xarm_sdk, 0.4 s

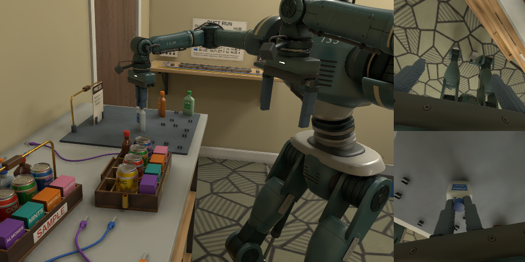R 395 -508 933, -1 0 -100, 25 -97 0, 17. L 321 145 1092, 0 0 -100, 0 -100 0, 110. Base. Camera 836 671 1304, -47 -81 -35, -87 48 6
right.set_servo_cartesian([395.1, -508.2, 932.5, -179.9, 0.4, 14.4])
right.set_gripper_position(130)
left.set_servo_cartesian([321.2, 145.2, 1092.2, 179.9, 0.0, 0.1])
left.set_gripper_position(850)
base.move(0.0, 0.0, 0.0)

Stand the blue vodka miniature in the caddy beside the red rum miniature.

right.set_servo_cartesian([395.6, -507.6, 997.6, -179.9, 0.3, 14.4])
right.set_gripper_position(86)
